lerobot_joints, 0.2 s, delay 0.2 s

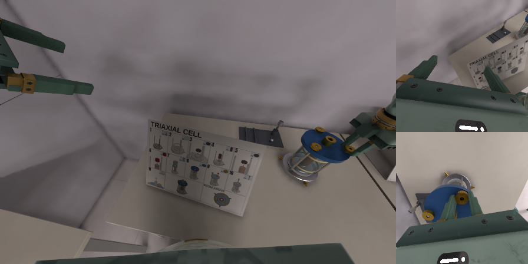R joints 69 89 -67 96 123 -107 -49, 370 -549 1068, 0 -1 -100, -100 0 0, 29. L joints 80 72 -30 135 -115 93 -24, 397 231 1347, 69 -45 -57, -71 -59 -39, 110. Torso joints 410. Base. Camera 123 -3 1446, 68 -3 -73, -4 -100 0
{"right_j1.pos": 69.3, "right_j2.pos": 88.9, "right_j3.pos": -67.5, "right_j4.pos": 95.8, "right_j5.pos": 122.8, "right_j6.pos": -106.6, "right_j7.pos": -49.2, "right_grip.pos": 26, "left_j1.pos": 80.1, "left_j2.pos": 71.9, "left_j3.pos": -29.8, "left_j4.pos": 135.3, "left_j5.pos": -115.5, "left_j6.pos": 93.1, "left_j7.pos": -24.5, "left_grip.pos": 100, "t1.pos": 410.0, "forward.pos": 0.0, "left.pos": 0.0, "turn_left.pos": 0.0}

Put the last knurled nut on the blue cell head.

{"right_j1.pos": 67.7, "right_j2.pos": 88.9, "right_j3.pos": -66.2, "right_j4.pos": 95.7, "right_j5.pos": 122.9, "right_j6.pos": -106.5, "right_j7.pos": 5.1, "right_grip.pos": 17, "left_j1.pos": 80.2, "left_j2.pos": 71.8, "left_j3.pos": -29.8, "left_j4.pos": 135.4, "left_j5.pos": -115.5, "left_j6.pos": 93.2, "left_j7.pos": -24.4, "left_grip.pos": 100, "t1.pos": 409.9, "forward.pos": 0.0, "left.pos": 0.0, "turn_left.pos": 0.0}
